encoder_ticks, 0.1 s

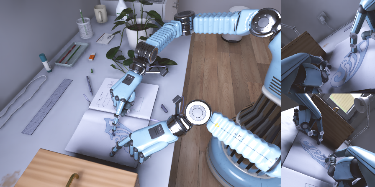R joints 45 74 -27 97 74 -38 5, 679 -274 753, 9 4 -100, 91 41 10, 0, tips 35 119 85, 32 167 127, 6 62 69, -9 58 63, -21 58 56. L joints 81 23 -55 83 20 -69 59, 717 -110 752, 9 -2 -100, -96 25 -10, 0, tips 34 -119 86, 32 -167 127, 6 -63 69, -9 -58 63, -22 -57 57. Torso joints 189. Camera 821 144 1317, -32 -61 -73, -87 50 -4
2565,2894,1742,3152,2886,1611,2099,0,35,119,85,32,167,127,6,62,69,-9,58,63,-21,58,56,2973,2314,1426,2996,2281,1260,2715,0,34,-119,86,32,-167,127,6,-63,69,-9,-58,63,-22,-57,57,189

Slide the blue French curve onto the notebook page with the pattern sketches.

2533,2925,1760,3162,2925,1622,2075,0,35,119,85,31,164,129,6,62,69,-9,58,63,-21,57,57,2975,2312,1426,2988,2288,1255,2712,0,35,-119,86,32,-167,127,6,-63,69,-9,-58,63,-21,-57,57,189
